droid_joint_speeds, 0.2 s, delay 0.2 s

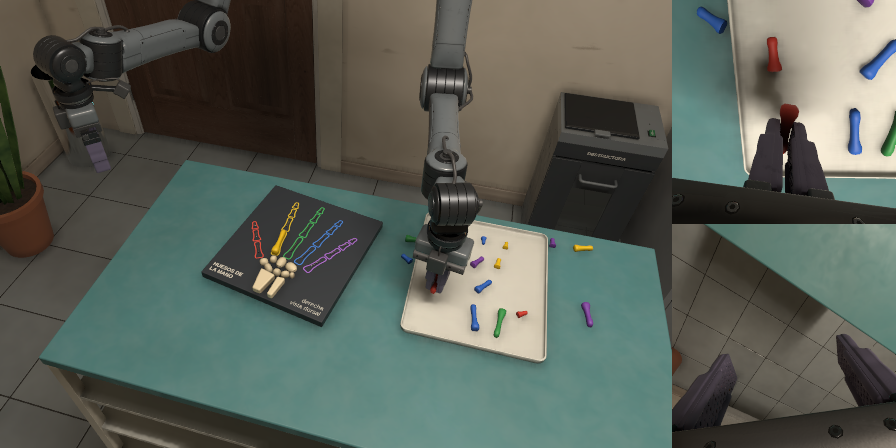R joints 29 3 0 79 9 -108 22, 583 -276 187, 0 1 -100, 52 85 0, 94. L joints 8 4 23 87 10 -96 -28, 439 439 63, 0 0 -100, -9 100 0, 10. Torso joints 573. Base. Camera 1099 608 892, -60 -36 -72, -51 86 0

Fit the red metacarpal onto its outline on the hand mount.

[0.00, 0.00, 0.00, 0.00, 0.00, 0.00, 0.00, 0.00, -0.04, -0.13, -0.42, 0.11, -0.60, -0.02, -0.65, 1.00, 0.000, 0.000, 0.000, 0.00]
